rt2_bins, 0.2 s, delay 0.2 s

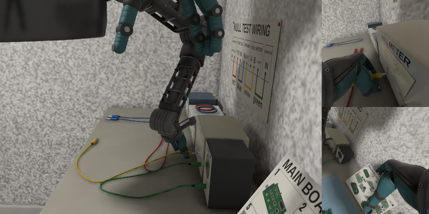R 390 -96 464, 8 -10 -99, 60 80 -3, 96, tips 15 -12 123, 21 106 124, 4 106 125, -13 107 122. L 175 427 25, 34 25 -91, 58 -81 -1, 5, tips 17 -31 106, 19 -56 108, 7 -45 64, -10 -42 57. Base. Camera 587 -414 495, -51 81 -30, 84 54 2

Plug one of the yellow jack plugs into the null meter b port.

0 128 128 128 128 128 128 0 128 128 128 128 128 128 128 128 128 128 128 128 130 130 128 128 128 128 255 128 125 127 128 130 126 128 128 128 128 128 128 128 128 128
